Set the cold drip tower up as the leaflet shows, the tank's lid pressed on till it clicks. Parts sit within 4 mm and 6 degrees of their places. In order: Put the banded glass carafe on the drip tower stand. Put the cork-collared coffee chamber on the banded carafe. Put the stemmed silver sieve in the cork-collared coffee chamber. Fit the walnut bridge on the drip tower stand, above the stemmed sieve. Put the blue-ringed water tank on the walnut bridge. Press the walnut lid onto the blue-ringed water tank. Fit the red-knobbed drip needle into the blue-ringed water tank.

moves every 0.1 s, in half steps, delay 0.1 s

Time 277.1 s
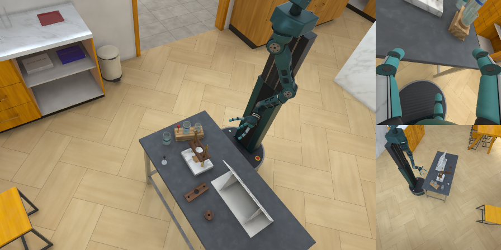C553 R626890542424563485480499598148t500416653i573542653m427542653e693794554

hold
R487498507t500501500i499500500m501500500
R465494518497502501500
R441488528496504501500t500504501i496497502m504497502
R424482535494504498500t500514504i482490505m518490505
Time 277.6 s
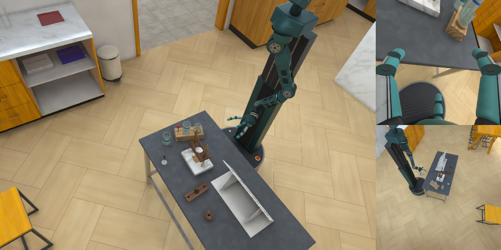C553 R619888545424563485481501598148t500417653i571541653m428541653e690796555

R417478539492504498500t500502500i499499500m501499500e475520532
R413476538492504498500t500511502i485492503m515492503
R412470533492504498500t500495497i507504496m493504496
R411466531492504498500t500501500i498499500m502499500
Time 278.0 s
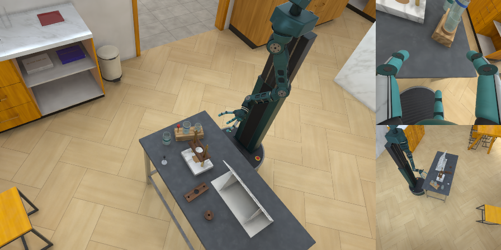C553 R598882554425564484485507599129t500425654i562536655m438536655e684800562

R410466527493504496500t500511501i486492501m514492501
R409464522494504494500t500502499i501501498m499501498
R411460518492502491500t500501498i503502497m497502497
R412456515492502491500t500500498i504502498m496502498
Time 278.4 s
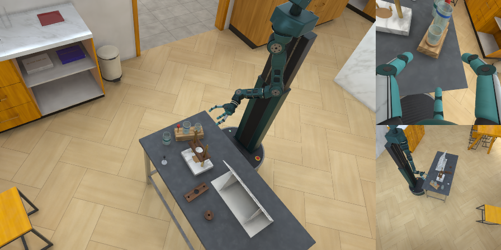C553 R581875558427566482487513598123t500429654i560534654m440534654e674805568

R413454511495504490500t500514501i485492501m515492501
R412452506495506488500t500502499i498499499m502499499
R411450502494506486500t500501499i500500498m500500498
R413450496495508484500t500504499i498499499m502499499
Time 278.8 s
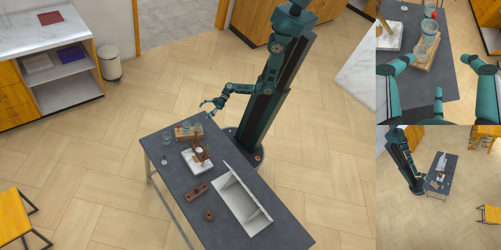C553 R562865559433572482492517598113t500434653i555532653m444532653e661808573

R415448490495510482500t500517500i482490500m518490500
R416448487497512482500t500501500i498499500m502499500
R418448481497516482500t500500499i500500499m500500499
R420448475498518480500t500493500i502501499m498501499
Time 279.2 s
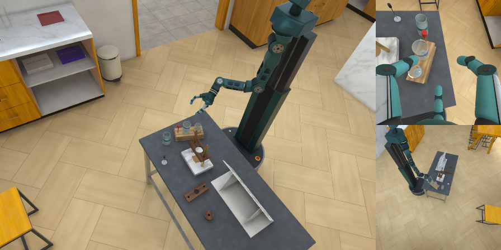C553 R543854556442580486504520598099t500441653i549528653m451528653e643808576

R422446467498522480500t500502500
R422446461497524482500t500505500i497498500m503498500
R426450454497526484500t500506500i496498500m504498500
R431450447496528486500t500504500i496498500m504498500
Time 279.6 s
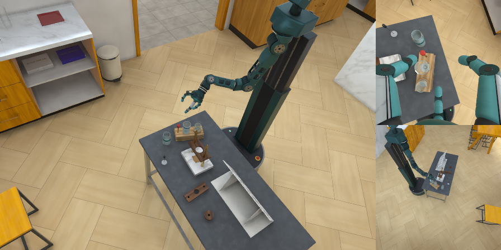C553 R527842548452587494524520595093t500444653i547527653m453527653e624804574

R436452443495530488500t500504500i496498500m504498500
R440454437497530491500t500504500i497498500m503498500
R445454433497528495500t500504500
R447454427497528497500t500504499i494496499m506496499
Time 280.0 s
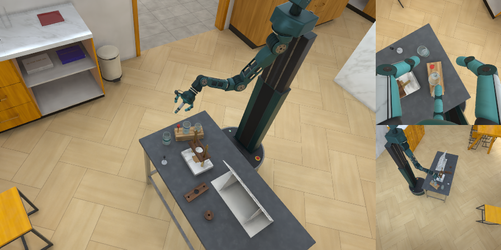C553 R513832535458591502546519587084t500449653i543525653m457525653e608796565

R454458425498526499500t500514498i481489496m519489496
R461460423497524503500t500505499i495497499m505497499
R471468432499518504500t500498501i505503501m495503501
R479476447499512504500
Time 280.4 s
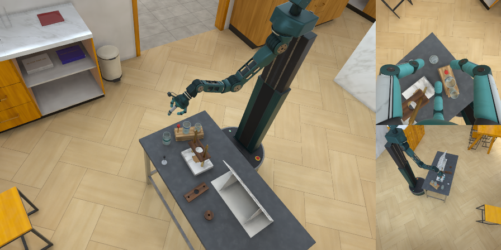C553 R504823518458591509561521576072t500454652i537522652m463522652e599787554

R487484469499506504500
R495492488
hold
hold
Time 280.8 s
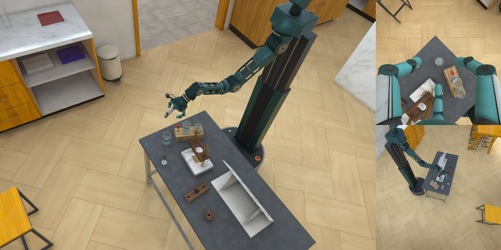C553 R503822515457590509562522575080t500451653i542524653m458524653e597785551

hold
hold
R500502500
R502506501e503508499
R502516501e503518499
